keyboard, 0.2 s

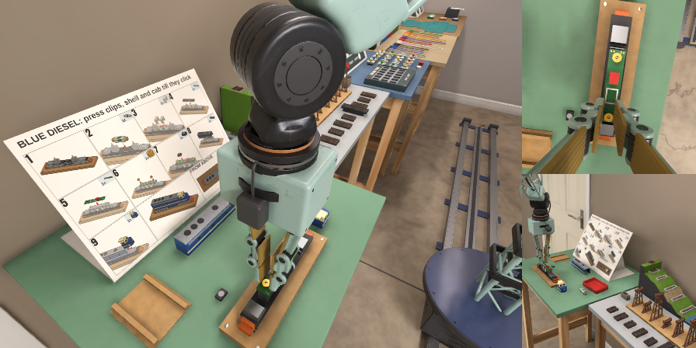R 21 418 267, 0 100 0, 84 0 -54, 16. Camera 505, 1 62 78, 100 -1 0

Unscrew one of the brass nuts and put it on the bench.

> a4 s12
